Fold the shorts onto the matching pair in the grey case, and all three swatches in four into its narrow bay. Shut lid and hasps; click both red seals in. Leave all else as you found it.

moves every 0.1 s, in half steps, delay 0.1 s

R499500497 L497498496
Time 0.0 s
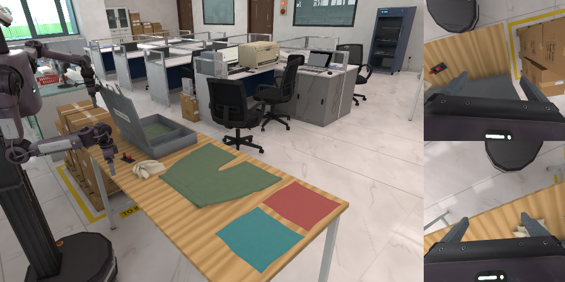C526 R361680552500600500464500593110e278631520 L290643708500600500464500593110e224545693

B500499500
B501495501
B501489502
B502483503
B503478504
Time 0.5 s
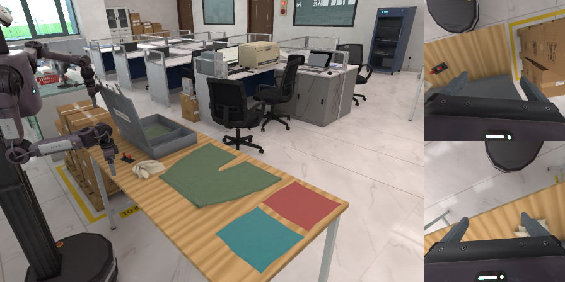C526 R363680550500600499463501593110e280631518 L291643706500600499463501593110e224545691

B504473505
B504468506
B504463507
B505459507
B506454508
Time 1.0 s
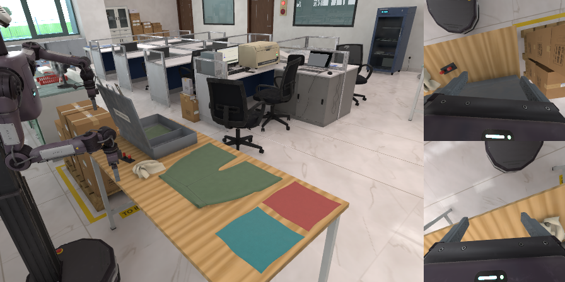C526 R372680537500600500461500592110e288631504 L296643691500600500461500592110e229545676

B506450509
B507447510
B508443510
B508440511
B508437511
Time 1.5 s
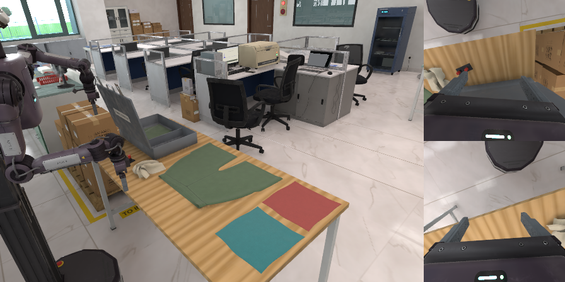C526 R387680516500600500458500591110e304631481 L306643667500600500458500591110e239545650

B508435512
B509432512
B509431513
B509429513
B509428513
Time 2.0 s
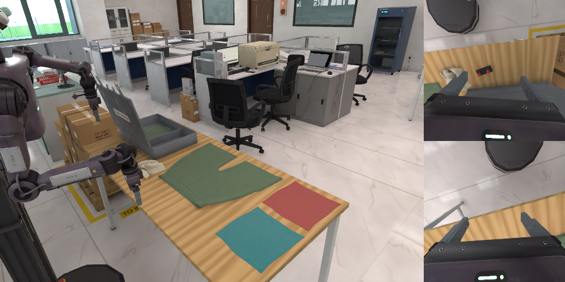C526 R407680489500600500454500589110e326631451 L320643637500600500454500589110e254545618

B510428513
R499498497 B510428513
B509428513
B509429513
B509430513
